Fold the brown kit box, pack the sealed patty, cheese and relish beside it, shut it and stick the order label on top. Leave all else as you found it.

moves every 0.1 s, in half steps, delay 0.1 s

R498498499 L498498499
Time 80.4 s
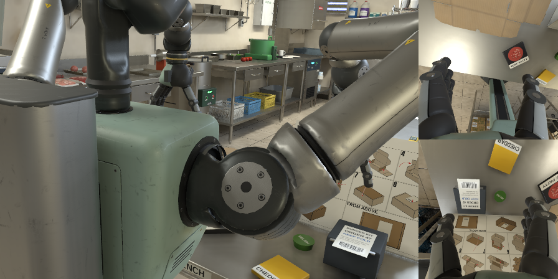C517 R576578453499600500411500546126t500425645i523574647m500574647r477574647e583497379 L478562517501600500589499454126t500576645i523426647m500426647r477426647e412486476

R498494499 L498494499
R498484499e500486504 L497486498e503488502
R497472498e500472504 L497472498e503474504
R497460498e500462504 L497460498e503462502
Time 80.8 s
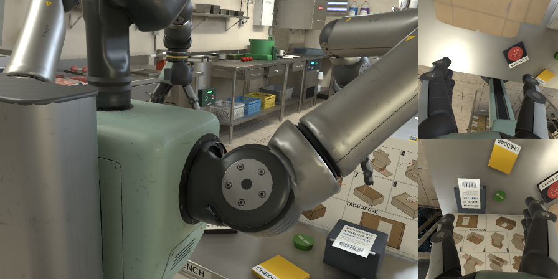C517 R576575453499600500411499546126t500425645i523574647m500574647r477574647e583494379 L478559517501600500589499454126t500576645i523426647m500426647r477426647e412483476

R497450496e498456503 L497450498e505458498
R499446497e496454503 L499448497e508456498
R498454499e499458506 L499454497e507460499
R498458499e499460506 L498458499e505460503
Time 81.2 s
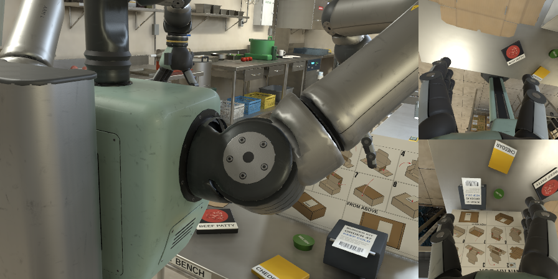C517 R576564452499600500411499546126t500425645i523574647m500574647r477574647e583485379 L478548516501600500589499454126t500576645i523426647m500426647r477426647e413473475

R498456499e500458504 L498458499e503460502
R498456499e500458504 L498458499e503460502
R497458498e500460504 L497458498e503460502
R497458498e500460504 L497458498e503460502
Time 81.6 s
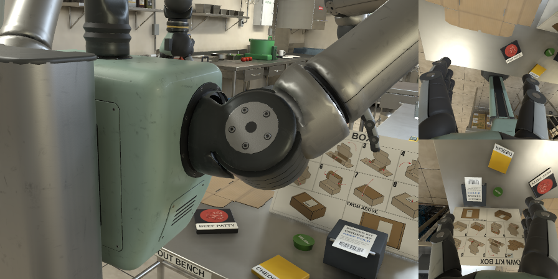C517 R576555453499600500411499546126t500425645i523574647m500574647r477574647e583475379 L478539517501600500589499454126t500576645i523426647m500426647r477426647e413464475

R498458499e500458504 L499458497e505460503
R498456499e500458504 L499456497e505460503
R498458499e500458504 L498458499e503460502
R499462497e502460505 L497462498e503462504
